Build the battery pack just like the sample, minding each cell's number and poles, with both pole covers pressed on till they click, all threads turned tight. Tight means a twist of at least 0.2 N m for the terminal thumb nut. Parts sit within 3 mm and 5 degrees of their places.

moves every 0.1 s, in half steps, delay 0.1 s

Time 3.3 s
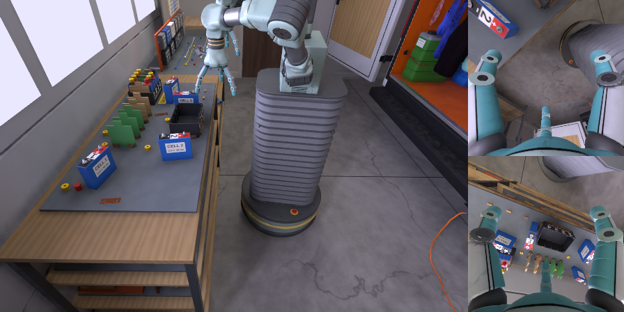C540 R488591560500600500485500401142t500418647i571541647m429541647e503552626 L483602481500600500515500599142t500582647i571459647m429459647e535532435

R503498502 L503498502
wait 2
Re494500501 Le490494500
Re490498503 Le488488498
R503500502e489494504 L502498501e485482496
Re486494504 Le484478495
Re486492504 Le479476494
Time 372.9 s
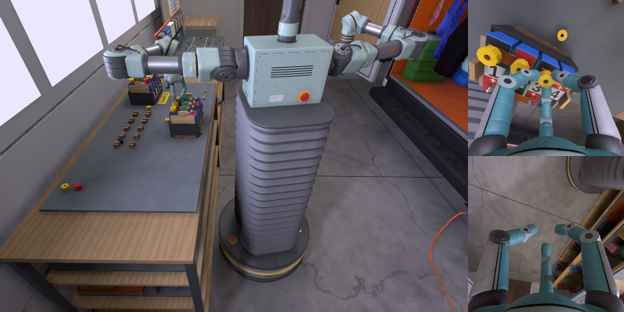C540 R637622572500600500402500518034t500475646i522512647m478512647e684573521 L429639532500600500432500573021t500518646i516490646m484491646e399576468

L500496497500664500500
L500498497500664500500
L500498497500664500500
L500498497500664500500
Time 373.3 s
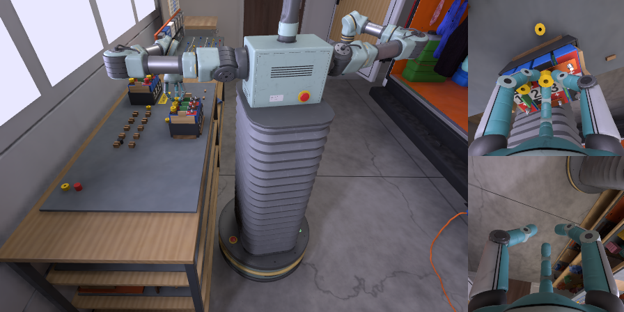C540 R637622572500600500402500518034t500475646i522512647m478512647e684573521 L429639532500600500513500599021t500519646i516491646m484492646e399576468

L500498497500662500500
L500498497500662500500
L500498497500662500500
L500498497500664500500
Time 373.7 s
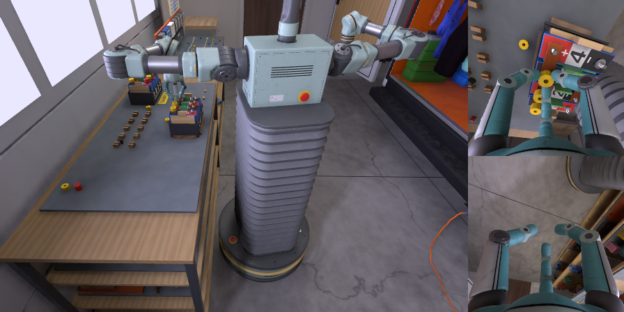C540 R637622572500600500402500518034t500475646i522512647m478512647e684573521 L429640532500600500585500553021t500519646i516491646m484492646e399576468

L500496497500664500500
L500496497500664500500i490507495m512504494e499510502
L500498497500664500500
L500498497500664500500
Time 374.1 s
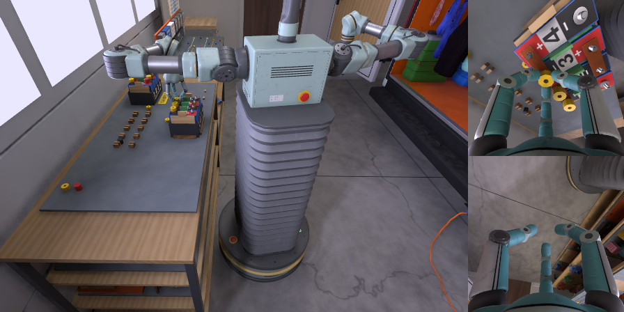C540 R637622572500600500402500518034t500475646i522512647m478512647e684574521 L429640532500600500591500457021t500519646i517491646m484491646e399576468

L500496497500660500500
L500498497500648500500
L500498497500628500500
L500498497500588500500t500493497i491506496m510504496
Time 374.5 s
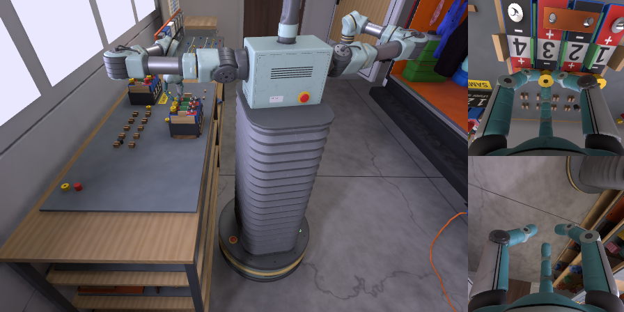C540 R637622572500600500402500518034t500475646i522512647m478512647e684574521 L429640532500600500541500409021t500519646i517491647m485491646e399576468

L500496497500550500500t500494498i492505497m508503497
hold
Li492505496
hold
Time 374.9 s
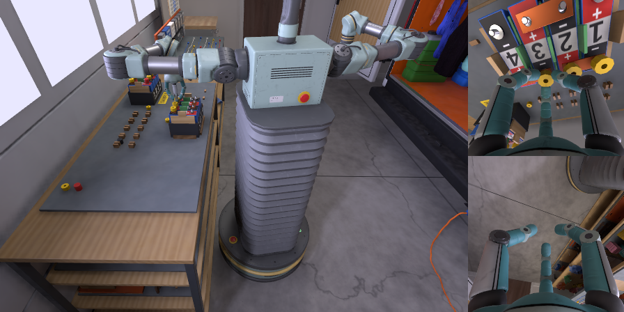C540 R637622572500600500402500518034t500475646i522512647m478512647e684574521 L429639531500600500520500402022t500519647i517491647m484491646e399576468

hold
Lt500497498i496502498m504502498
Lt500499500i500500501m501500500
Lt500502500i501499500m499499500
Lt500502500i502499500m498499500
hold
Lt500501500
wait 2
L501494498500498500500
L501488498500494500500
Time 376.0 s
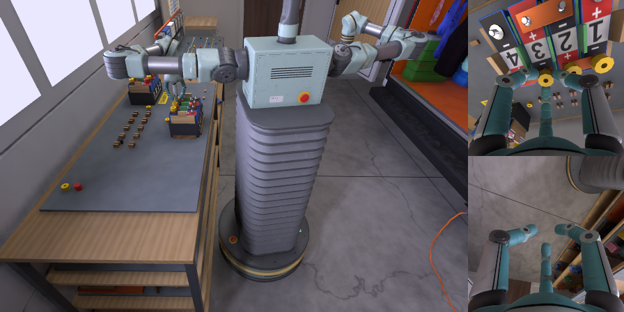C540 R637622572500600500402500518034t500475646i522512647m478512647e684574521 L429639532500600500521500402027t500521647i519489647m482490647e399576468

L501484498500474500500i499500500
L500486497500444500500
L500492497500410500500
L500496497502380501500
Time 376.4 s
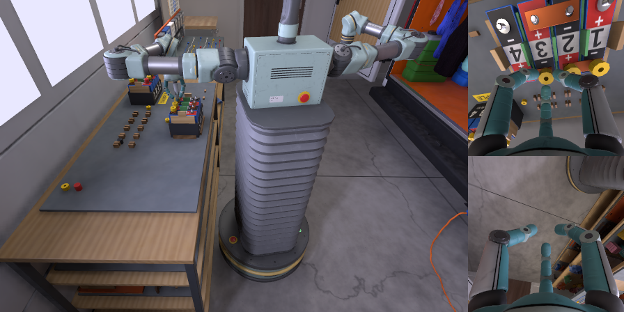C540 R637622572500600500402500518034t500475646i522512647m478512647e684574521 L429637532500600499543500410027t500521647i519489647m482490647e399577468

L500498497502362501500
L500498497502352501500
L500498497500348500500
L500498497501346498500
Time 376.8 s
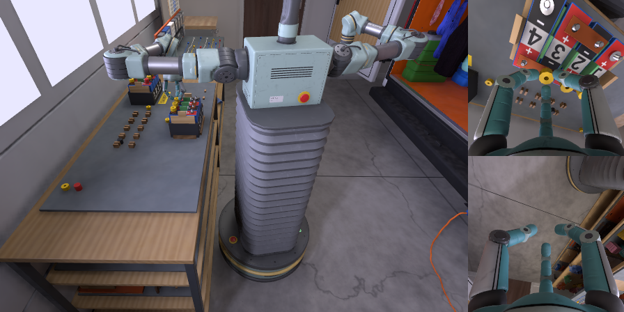C540 R637622572500600500402500518034t500475646i522512647m478512647e684574521 L429637532499600500594500465026t500521647i518489647m482490647e399577468

L500498497501346498500
L500498497500346500500
L500498497500346500500
L501498496500346500500
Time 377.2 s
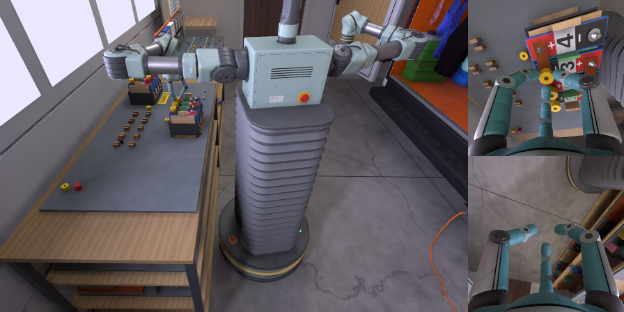C540 R637622572500600500402500518034t500475646i522512647m478512647e684574521 L429637532500600500589500546026t500521647i518489647m482490647e399577468

L500498497502346501500
L500498497502346501500
L501498498500348500500
L501498498500348500500
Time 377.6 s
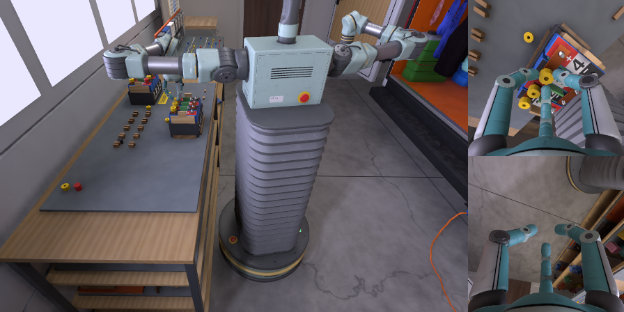C540 R637622572500600500402500518034t500475646i522512647m478512647e684574521 L429637532500600500526500597026t500521647i518489647m482490647e399576468

L501498498500346500500
L500498497500346500500
L501502496500354500500
L501510496500368500500
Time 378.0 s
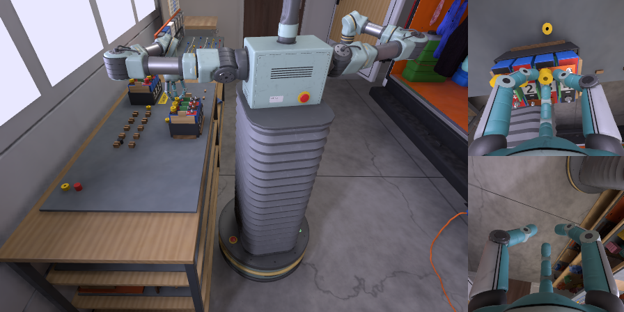C540 R637622572500600500402500518034t500475646i522512647m478512647e684574521 L429638532500600500447500585026t500521647i518489647m482490647e399577468

L500512497500398500500
L500510497500436500500
hold
hold
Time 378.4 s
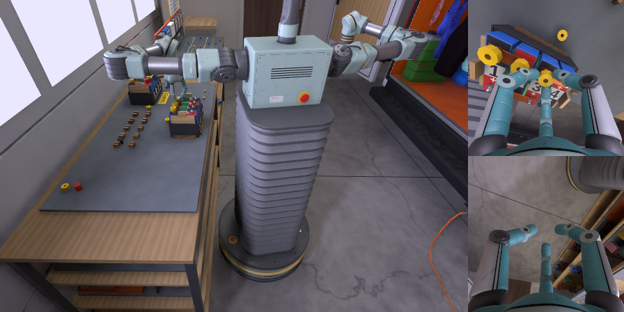C540 R637622572500600500402500518034t500475646i522512647m478512647e684574521 L429639532500600500415500552026t500521647i518490647m482490647e399577468

Li501499500
hold
Lt500495500i499499500m504502500
hold
Lt500495500i500499500m505503500
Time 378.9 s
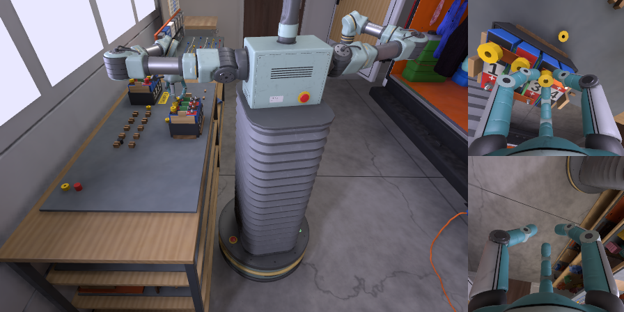C540 R637622572500600500402500518034t500475646i522512647m478512647e684574521 L429639532500600499415500552024t500520647i518490647m483490647e399577468

Lt500496498i495502498m505503497
Lt500489494i485508492m515509491
Lt500482489i476513485m523513484
L500498497502504501500t500482491i478512487m522513486
L500496497502528501500t500487494i483509491m517510490
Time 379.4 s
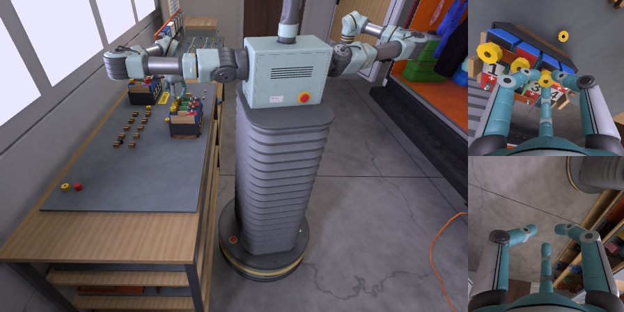C540 R637622572500600500402500518034t500475646i522512647m478512647e684574521 L429640532500600500415500552020t500517646i516492645m485491646e399577468

L501496498500558500500t500487494
L501496498500592500500m518510490
L501498498500614500500
L500498497500628500500
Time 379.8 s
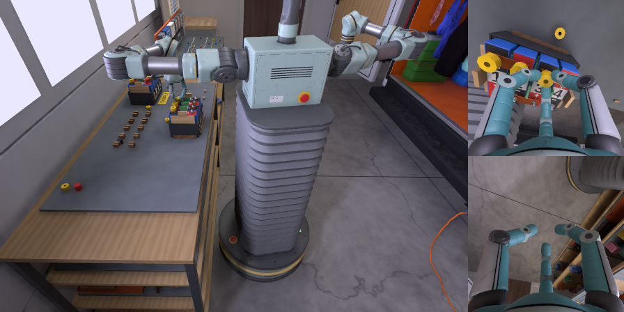C540 R637622572500600500402500518034t500475646i522512647m478512647e684574521 L429640532500600500442500581020t500518646i516492646m484491646e399577468

L500496497500634500500
L500496497500636500500
L500496497500636500500
L500498497500636500500
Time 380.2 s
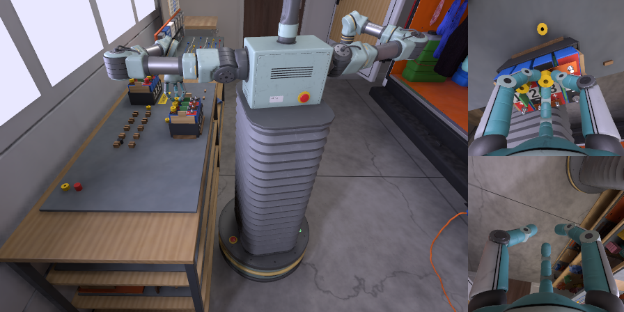C540 R637622572500600500402500518034t500475646i522512647m478512647e684574521 L429640532500600500501500600020t500518646i516492646m484491646e399577468

L500498497500636500500
L500498497500638500500
L500496497500638500500
L500496497500638500500
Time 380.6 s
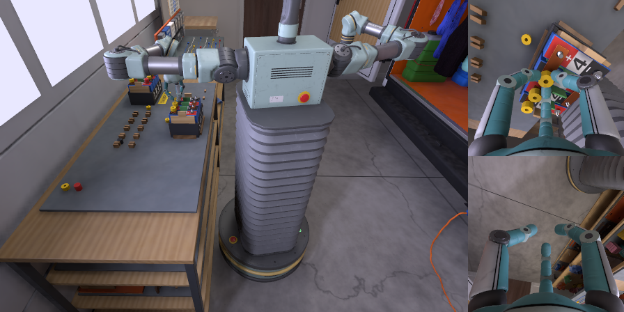C540 R637622572500600500402500518034t500475646i522512647m478512647e684574521 L429640532500600499568501573020t500518646i516492646m484491646e399577468

L500496497500636500500
L500496497500636500500
L500498497500634500500t500484492i482510490m521510488
L500498497500624500500t500486493i484510491m520509489
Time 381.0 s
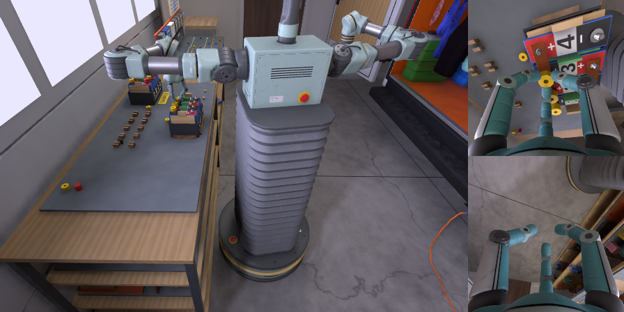C540 R637622572500600500402500518034t500475646i522512647m478512647e684574521 L429640532500600500600500508020t500518646i515491645m483492646e399577469

L498496496500608500500t500485493m521509488
L498496496500574500500t500483491i483513489m524509486
L498496496500542500500t500481490i482515487m527509484
Lt500480489i482517486m529508483
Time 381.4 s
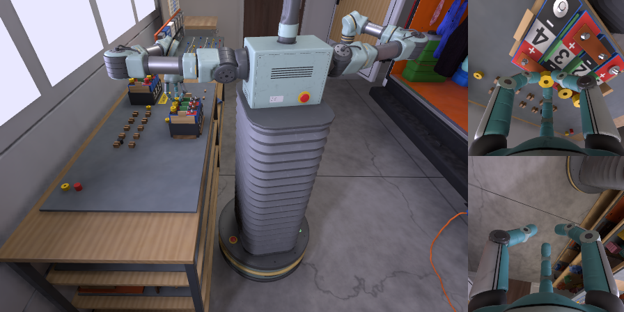C540 R637622572500600500402500518034t500475646i522512647m478512647e684574521 L429640532500600500589500455020t500518646i513489645m482494646e399576469

Li482519486
Lm529506483
hold
L498496496500508500500i483520486m529505484
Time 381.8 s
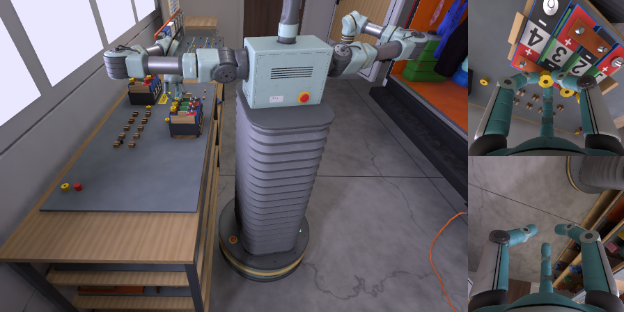C540 R637622572500600500402500518034t500475646i522512647m478512647e684574521 L429640532500600499587500451019t500517646i513489645m483495646e399576469

L498496496500520500500
L498496496500538500500i483521486m530504484
L498496499500552500500
L498496499500560500500t499481490i484523486
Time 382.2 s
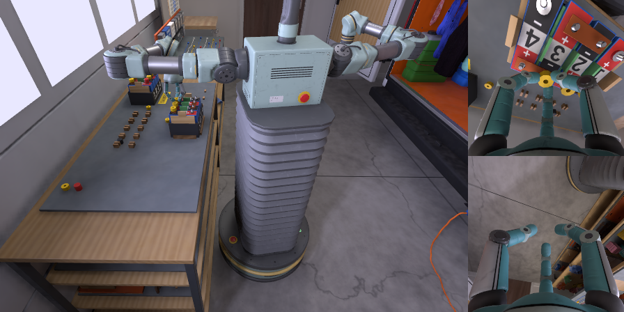C540 R637622572500600500402500518034t500475646i522512647m478512647e684574521 L429640532500600499578500438019t500517646i513488645m483495646e399576468

L498496499500564500500t499481490m530502484
L500496497500562500500
L500496497500558500500t499481490i485525485m531500484
L500496497500546500500
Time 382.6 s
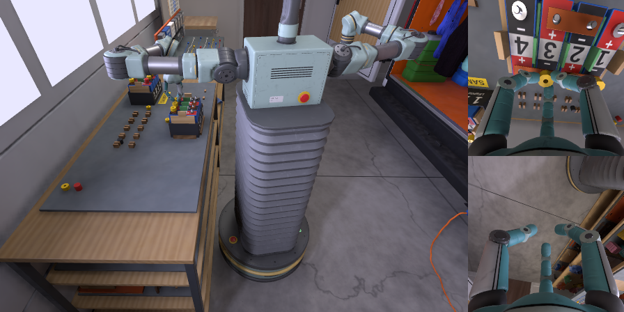C540 R637622572500600500402500518034t500475646i522512647m478512647e684574521 L429640532500600499555500416019t500517646i513488645m483496646e399577469

L500496497500530500500
Lt499481490i486527485m531497484
hold
Lt499481490i487529484m532495484
